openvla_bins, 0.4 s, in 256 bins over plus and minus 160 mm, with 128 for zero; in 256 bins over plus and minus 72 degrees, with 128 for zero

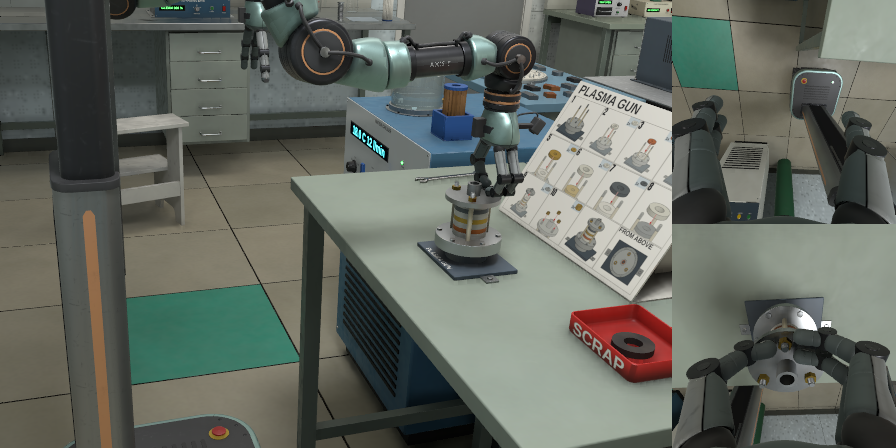R 263 -53 1329, -4 93 37, 32 37 -87, 15, tips 0 -16 128, 12 17 130, -12 17 130. L -175 -344 1725, -5 93 37, 33 36 -87, 126, tips 0 75 145, 12 -74 147, -12 -74 147. Base. Camera 554, 4 -93 -37

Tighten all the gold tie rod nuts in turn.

127 130 128 131 67 104 26 128 122 131 128 130 130 128 130 130 128 128 128 128 128 128 255 128 128 128 128 128 128 128 128 128 128 128 128
